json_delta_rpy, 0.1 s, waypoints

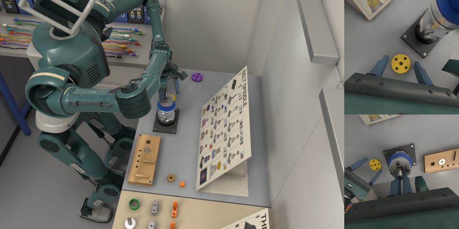R 369 -5 156, -1 0 -100, 1 -100 0, 6. L 383 125 33, 25 -43 -87, -86 -50 0, 68. Base. Camera 517 -911 1103, -8 65 -76, 99 13 1

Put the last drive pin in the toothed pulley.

{"right": {"position": {"x": 0.1, "y": 0.0, "z": -0.2}, "rotation": {"roll": 0.2, "pitch": 0.3, "yaw": 0.1}, "grip": 0.00}, "left": {"position": {"x": -1.1, "y": -1.2, "z": -9.6}, "rotation": {"roll": -0.3, "pitch": 0.1, "yaw": -0.1}}, "base": {"forward": -0.5, "left": -0.1, "turn_left": 0.0}}
